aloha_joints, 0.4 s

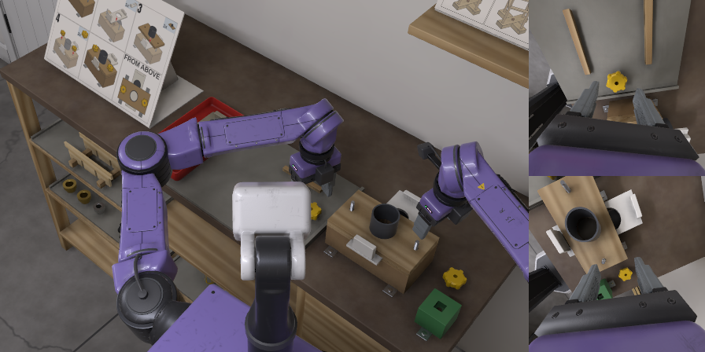R joints 120 23 75 84 86 91 -41, 554 -30 156, 19 16 -97, 94 -32 13, 62. L joints 104 49 84 94 62 115 72, 533 228 79, 0 0 -100, 90 -43 0, 62. Torso joints 597. Base. Camera -339 -262 1199, 56 39 -73, 58 -81 1
[1.821, 0.850, 1.458, 1.645, 1.077, 2.003, 1.256, 0.66, 2.087, 0.402, 1.309, 1.474, 1.498, 1.595, -0.713, 0.66, 0.597, 0.000, 0.000, 0.000]

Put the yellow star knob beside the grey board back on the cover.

[1.821, 0.851, 1.458, 1.645, 1.077, 2.004, 1.255, 0.66, 2.037, 0.418, 1.160, 1.410, 1.499, 1.704, -1.414, 0.66, 0.597, 0.000, 0.000, 0.000]
